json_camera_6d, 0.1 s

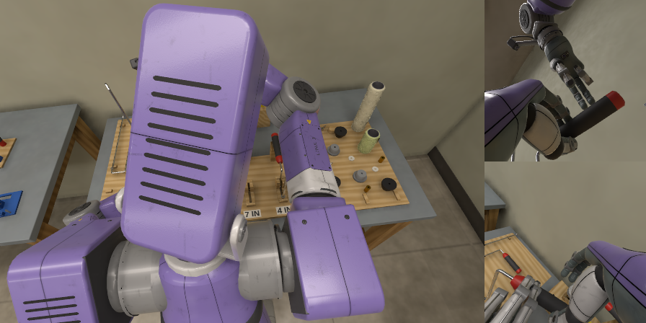R -187 -214 714, 5 54 84, -40 -76 52, 56, tips 15 11 124, 24 82 125, 6 82 125, -10 40 66. L -226 -167 747, -40 -73 55, 7 57 82, 19, tips 15 -28 124, 23 -62 125, 7 -62 126, -10 -43 56. Base. Camera 861, -6 -54 -84
{"right": {"position": [-0.187, -0.214, 0.714], "rotation": [-0.915, 0.364, -0.175, -0.400, -0.758, 0.515], "gripper": 0.056, "thumb": [0.015, 0.011, 0.124], "index": [0.024, 0.082, 0.125], "middle": [0.006, 0.082, 0.125], "ring": [-0.010, 0.040, 0.066]}, "left": {"position": [-0.226, -0.167, 0.747], "rotation": [0.913, -0.365, 0.180, 0.069, 0.575, 0.815], "gripper": 0.019, "thumb": [0.015, -0.028, 0.124], "index": [0.023, -0.062, 0.125], "middle": [0.007, -0.062, 0.126], "ring": [-0.010, -0.043, 0.056]}, "base": [0.000, 0.000, 0.000]}

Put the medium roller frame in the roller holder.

{"right": {"position": [-0.187, -0.214, 0.714], "rotation": [-0.915, 0.363, -0.176, -0.400, -0.758, 0.515], "gripper": 0.057, "thumb": [0.015, 0.012, 0.124], "index": [0.024, 0.083, 0.125], "middle": [0.006, 0.083, 0.125], "ring": [-0.010, 0.040, 0.066]}, "left": {"position": [-0.221, -0.170, 0.741], "rotation": [0.911, -0.369, 0.182, 0.053, 0.545, 0.837], "gripper": 0.004, "thumb": [0.018, -0.059, 0.112], "index": [0.021, -0.047, 0.119], "middle": [0.006, -0.046, 0.118], "ring": [-0.010, -0.043, 0.056]}, "base": [0.000, 0.000, 0.000]}
